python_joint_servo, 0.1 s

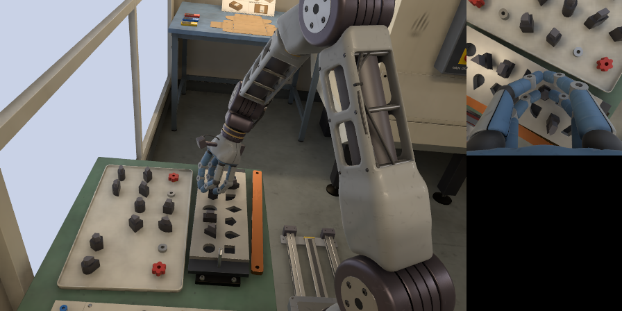R joints 67 32 111 31 45 -30, 570 -429 894, 31 19 -93, 49 -87 -1, 0, tips 19 -8 146, 18 5 146, -18 14 146, -18 -14 146. Torso joints 385. Base. Camera 576 342 1518, -7 -83 -56, -100 1 10
arm.servo_j([1.170, 0.558, 1.937, 0.538, 0.779, -0.525])
arm.gripper.move(0.000)
arm.move_thumb(0.019, -0.008, 0.146)
arm.move_index(0.018, 0.005, 0.146)
arm.move_middle(-0.018, 0.014, 0.146)
arm.move_ring(-0.018, -0.014, 0.146)
torso.move(0.385)
base.move(0.000, 0.000, 0.000)

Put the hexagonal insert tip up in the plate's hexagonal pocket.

arm.servo_j([1.170, 0.562, 1.938, 0.540, 0.775, -0.529])
arm.move_thumb(0.019, -0.005, 0.145)
arm.move_index(0.018, 0.001, 0.145)
arm.move_middle(-0.018, 0.010, 0.144)
arm.move_ring(-0.018, -0.010, 0.145)
